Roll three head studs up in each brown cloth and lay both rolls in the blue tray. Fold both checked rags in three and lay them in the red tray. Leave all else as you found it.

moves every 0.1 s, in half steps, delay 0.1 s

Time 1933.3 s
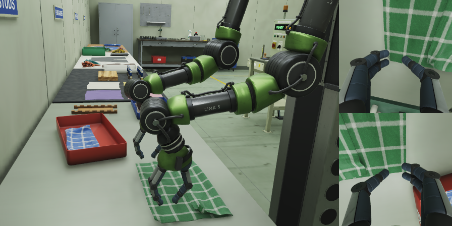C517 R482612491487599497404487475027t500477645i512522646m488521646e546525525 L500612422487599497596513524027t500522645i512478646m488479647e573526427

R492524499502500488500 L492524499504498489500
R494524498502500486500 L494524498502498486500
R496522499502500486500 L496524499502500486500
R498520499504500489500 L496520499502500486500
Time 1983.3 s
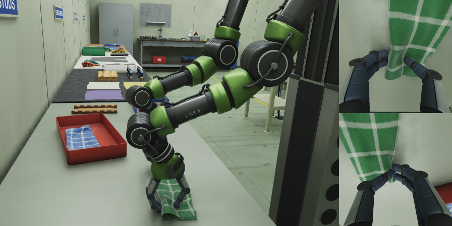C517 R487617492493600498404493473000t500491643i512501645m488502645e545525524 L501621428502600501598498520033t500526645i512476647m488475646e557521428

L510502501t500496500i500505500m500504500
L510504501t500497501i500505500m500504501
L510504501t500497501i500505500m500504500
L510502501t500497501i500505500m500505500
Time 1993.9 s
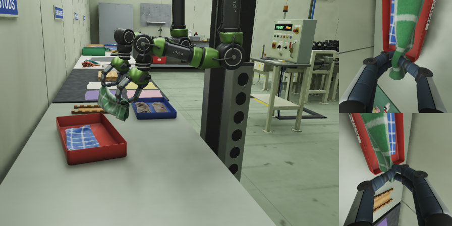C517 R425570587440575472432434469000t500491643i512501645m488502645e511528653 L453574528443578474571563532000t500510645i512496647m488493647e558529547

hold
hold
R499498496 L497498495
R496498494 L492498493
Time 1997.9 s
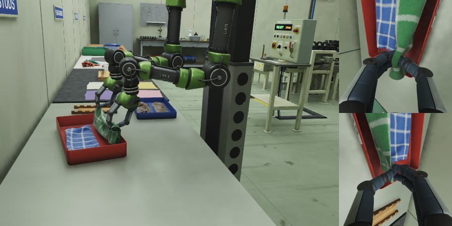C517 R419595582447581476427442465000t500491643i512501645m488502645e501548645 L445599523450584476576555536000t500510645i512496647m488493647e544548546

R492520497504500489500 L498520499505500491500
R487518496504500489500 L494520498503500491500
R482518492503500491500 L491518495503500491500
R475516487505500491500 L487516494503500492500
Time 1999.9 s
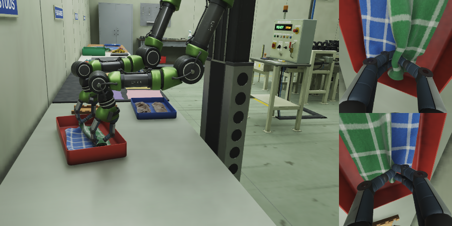C517 R399611574470594486415467459000t500491643i512501645m488502645e472541624 L432613517470594486585533540000t500510645i512496647m488493647e518542539

R494516498 L493508496502500494500
R496508499
R500504500501500498500 L500502500
hold
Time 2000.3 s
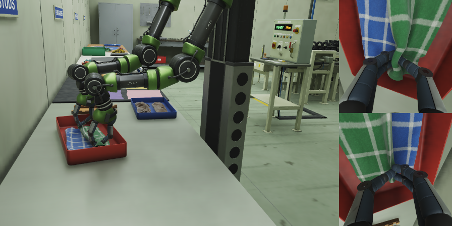C517 R398614573473595487414470459000t500491643i512501645m488502645e468539622 L431615516473596487586530541000t500510645i512496647m488493647e514541537

R502498501
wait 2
Rt500514493i500490494m500489494 Lt500481491i500515492m500515492
R502500501503502499500t500503498i500502498m500501498 L502498501501500498500t500496497i500499497m500500497
R502502501t500490502i500516501m500512501 Lt500514500i500481499m500484499
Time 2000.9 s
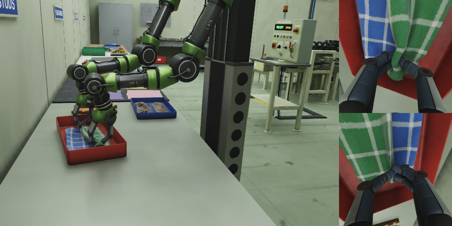C517 R398614573474596487414471459000t500491643i512501645m488502645e467538622 L431615516473596487586530541000t500510645i512495647m488493647e513541537

Rt500485503m500519501 L500500500t500521501i500476500m500479500
R500502500501500498500t500485503i500518502m500519502 L500500500t500522501i500478500m500479500
Rt500492501i500510501m500511501 L498500499t500511500m500488500
R498498499501500498500t500498501 L498498499501498498500i500495500
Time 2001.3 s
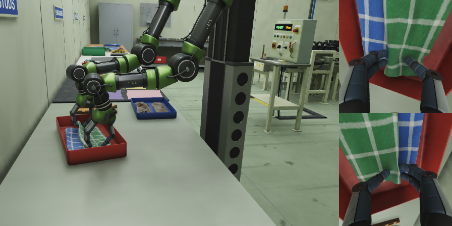C517 R398614573474596489413472459025t500478645i512519646m488520646e467538621 L431615516474596488587529541041t500530645i512473646m488473647e513540537

R498498499 L494498498m500499500
R497498497 L493498496t500499500
R497498497 L491498495501500498500
R495498496 L493498496
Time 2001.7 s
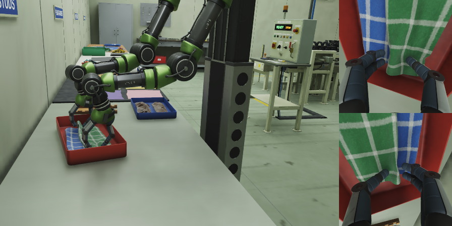C517 R397614572475596489413473459028t500477646i512522647m488522647e465537620 L430615516475596488587528542044t500531645i512470647m488470647e511539536

R496498499 L493498496
R496496499 L493498496
R496494499499500502500 L491496495
R496492499 L491496497
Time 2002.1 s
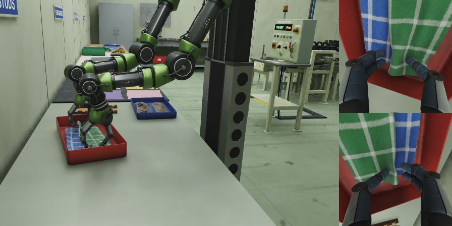C517 R397614572475596489413473459028t500477646i512522647m488522647e465536620 L428615515476596488587527542044t500531645i512470647m488470647e509538536

R496492499 L491494497
R496490499499500502500 L491496497
R496490499 L491496495
R496488499497500503500 L491494495
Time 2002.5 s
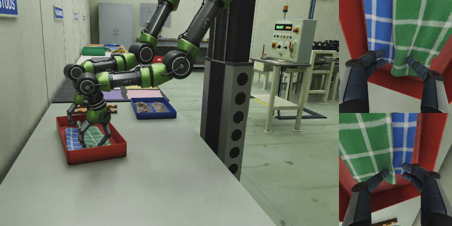C517 R396613572474596489413472459028t500477646i512522647m488522647e464536619 L426614514476596488587527542044t500531645i512470647m488470647e507537535

R496488499 L489492494499500502500
R496488499496500505500 L489488494499500504500
R496486499498500506500 L489488494
R498484499498500506500 L491486495499500504500
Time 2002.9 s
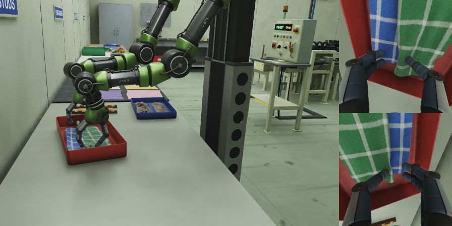C517 R395611571472595487414469460028t500477646i512522647m488522647e465537620 L424613513475596488586528541044t500531645i512470647m488470647e505536535

R499482497498500506500 L491484497499500504500
R499482497498500506500 L492482497499500504500
R499482497498500506500 L492482497498500506500
R500480500496500505500 L495480496497500508500
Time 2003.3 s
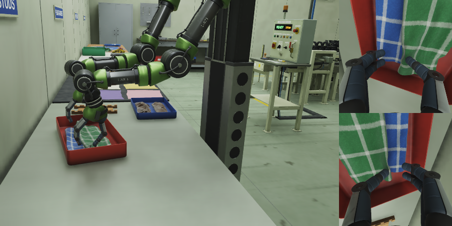C517 R394609571469594486415466460028t500477646i512522647m488522647e466537621 L423611512473595487586530541044t500531645i512470647m488470647e505536535

R500478500496500507500 L497478497495500509500
R502476501495500509500 L497474497495500509500
R502476501497500509500 L496470499495500509500
R502478501497500508500 L496472499495500509500
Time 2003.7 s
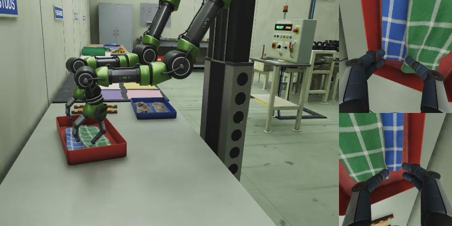C517 R394606571466593484416463461028t500477646i512522647m488522647e468539622 L422608512469594485585535541044t500531645i512470647m488470647e507537535

R502482501498500506500 L498478499497500508500
L500486500498500506500
hold
hold
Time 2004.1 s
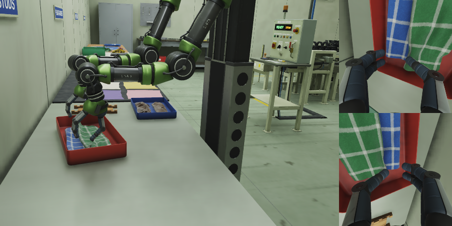C517 R394604571463592484417460461028t500477646i512522647m488522647e470540623 L421605512465592484583538540044t500531645i512470647m488470647e509538536

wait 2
R501494503499500502500t500492500i500508500m500508500 L502494501499500502500t500509500i500492500m500491500
R503488503496500505500t500484500i500516500m500516500 L504488501497500503500t500517500i500483500m500483500
R503480503496500507500t500477499i500523500m500523500 L506480502496500507500t500524500i500476500m500476500
R507476504494498511500t500474499i500526500m500526500 L509472505494500511500t500524500i500474500m500473500
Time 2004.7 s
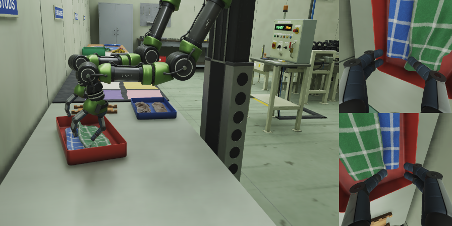C517 R394603571463591483417459461042t500470646i512529647m488529647e471540624 L421604511464592483583539540059t500539645i512463647m488463647e510539536

R509472505494498513500t500474500i500528500m500527500 L511468506494500513500t500525500i500478500m500477500
R513470506494498513500t500473500i500525500m500525500 L513466504493500515500t500518501i500483500m500483500
R513468506494500513500i500520499m500520499 L517466506493500515500i500490500m500490500
R514468509494500513500t500490500i500512499m500513499 L517466506493500515500t500506499i500493499m500493499
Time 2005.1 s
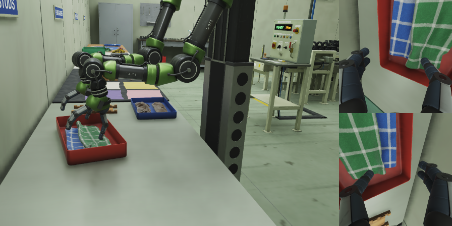C517 R394599571458588480420453462107t500437646i512562648m488561648e475542626 L422599512459589480580545538119t500569646i512433647m488433647e515541538

R516468509494500513500t500495499 L518468508493500515500t500503499
R517468512494500513500i500502500 L522468509493500515500
R523468514493500515500 L528466511493500515500m500499500
R530466518493500515500t500499500 L534466511493500515500i500499500
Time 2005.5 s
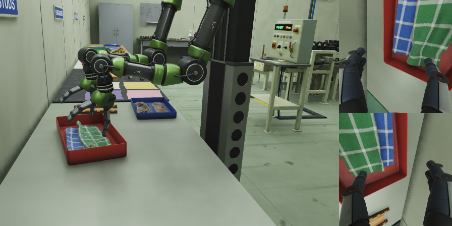C517 R397594573451584477424446464126t500426645i512574646m488575646e481545631 L425594513451584477576554536126t500575646i512427647m488426646e524544540

R538466525493500515500 L544464514493500515500
R545464530493500515500 L549464516492500516500
R550466533492500516500 L557464519491500516500
R556466535492500516500 L563466519491500516500
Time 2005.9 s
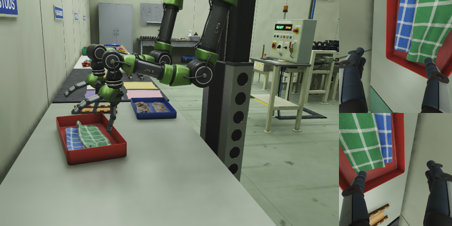C517 R402588576445579474429439466126t500425645i512574647m488575646e490547637 L431588515445579474571561534126t500575645i512426646m488426647e534547543

R559470538492500516500 L567470520493500515500
R558472540493500515500 L567472520493500515500
R558476540494500513500 L567476520494500513500
R556480540494500511500 L567480520494500513500
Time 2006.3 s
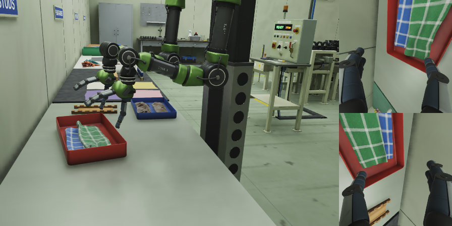C517 R409584581439574471434432468126t500425645i512574647m488574646e499548644 L440584518439574471567567532126t500575645i512426646m488426647e545548545

R556482540494500511500 L568482518495500509500
R556484540495500509500 L568484518497500509500
R558484542496500507500 L568484518497500508500
R560486543497500508500 L570484519497500508500
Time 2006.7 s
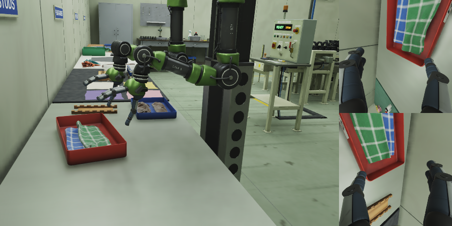C517 R418581587435569469438428470126t500425645i512574647m488574646e509548652 L450581520435570469563572530126t500575645i512426646m488426647e558548548

R561486545497500508500 L572486518496500507500
R563488546497500508500 L574486518496500507500
R562488548496500507500 L577488517496500507500
R564490549496500507500 L578490517496500507500
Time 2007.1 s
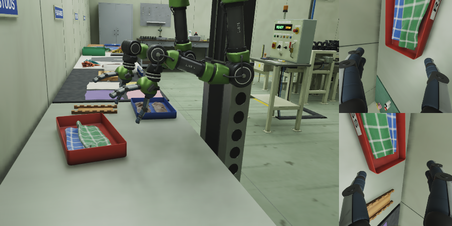C517 R427579594432566468440425471126t500425645i512574647m488574646e520546661 L460579523433566468560575528126t500575645i512426646m488426647e571546550

R565492551 L580492518
R563494550498500506500 L580494518498500506500
R555496545498500506500 L570496517498500506500
R545498536498500506500 L557498512498500506500
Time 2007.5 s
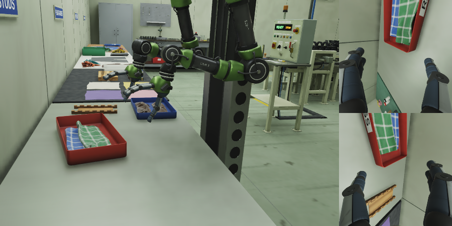C517 R438578602430563466443422473126t500425645i512574647m488574646e534539672 L474577526430563466557577527126t500575645i512426646m488426647e589540552

R528498524 L535498507
R515498511
hold
hold
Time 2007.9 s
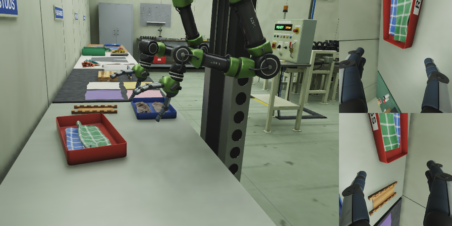C517 R443577606429561466445421474126t500425645i512574647m488574646e537536676 L480577528429562466556579527126t500575645i512426646m488426647e595537552

hold
hold
hold
hold
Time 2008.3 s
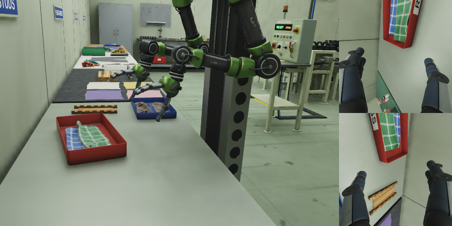C517 R443577606429561466445421473126t500425645i512574647m488574646e538536677 L480577527429562466556579526126t500575645i512426646m488426647e595537552

hold
hold
hold
hold
